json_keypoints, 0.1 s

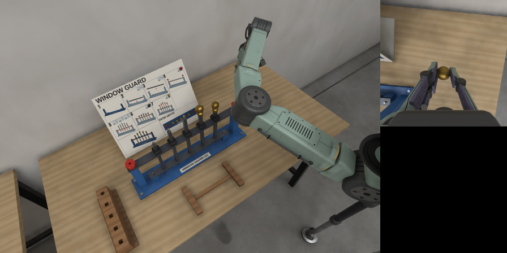R 786 -308 170, 26 -7 -96, -25 -97 0, 27. Base. Camera 398 462 874, 43 -42 -80, -78 -62 -9
{"arm": {"points": [754.4, -300.2, 285.1, 791.5, -285.8, 169.6, 779.7, -331.0, 169.5]}, "base": [0.0, 0.0, 0.000]}

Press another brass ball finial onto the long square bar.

{"arm": {"points": [761.7, -251.4, 308.8, 794.6, -249.4, 193.0, 789.8, -268.8, 193.1]}}
